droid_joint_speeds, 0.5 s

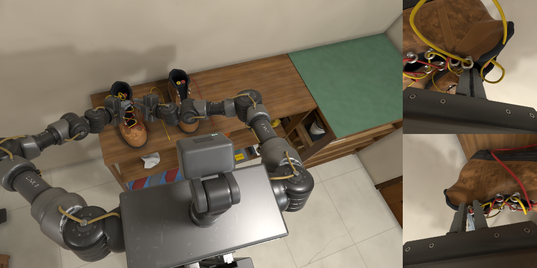R joints 68 10 -103 85 0 -36 23, 627 119 163, 65 62 -44, -62 11 -77, 14. L joints 73 46 -104 102 -7 -18 10, 626 158 168, 61 -58 -54, 60 -12 79, 4. Torso joints 839. Base. Camera -26 91 1196, 39 -19 -90, -24 -97 10

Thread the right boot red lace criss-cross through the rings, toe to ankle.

[0.00, -0.01, 0.00, -0.01, 0.00, 0.00, 0.00, 1.00, 0.00, 0.00, 0.00, 0.00, 0.00, 0.00, 0.00, 1.00, 0.000, 0.000, 0.000, 0.000]
